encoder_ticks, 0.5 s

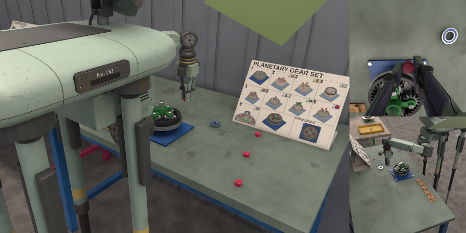R joints -72 112 76 112 65 94 -41, 646 86 125, 1 0 -100, -3 -100 -1, 20. Torso joints 621. Base. Camera -328 -575 600, 72 54 -44, 60 -80 1
1224,3322,2915,3318,2789,3113,1578,20,621,0,0,2048

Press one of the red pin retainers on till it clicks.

1061,3301,2835,3438,2752,3136,1592,9,620,0,0,2048
